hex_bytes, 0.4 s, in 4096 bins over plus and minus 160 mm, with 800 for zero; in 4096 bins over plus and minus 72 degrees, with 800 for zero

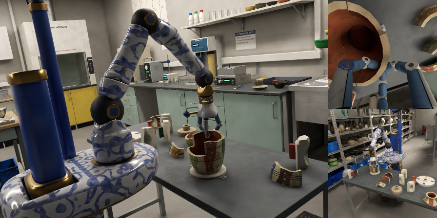R 148 370 1134, 0 100 8, 32 -7 95, 7, tips 0 -18 133, 6 5 131, -8 5 131. Base. Camera 499, -3 20 98, 99 13 0

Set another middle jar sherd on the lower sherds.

8028057B9800800800E7E8007A181B82F82E8027D5837811800800800
